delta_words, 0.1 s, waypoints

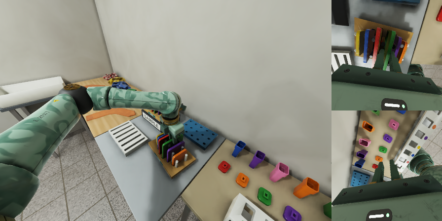R 411 249 129, 1 100 0, -16 0 -99, 18. L 34 406 350, 11 99 6, 56 -2 -83, 16. Base. Head 21 35. Camera 534, 0 57 82, 100 0 0

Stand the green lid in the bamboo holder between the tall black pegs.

R right 0 L up 4 ccw 1 close 1 B500500500
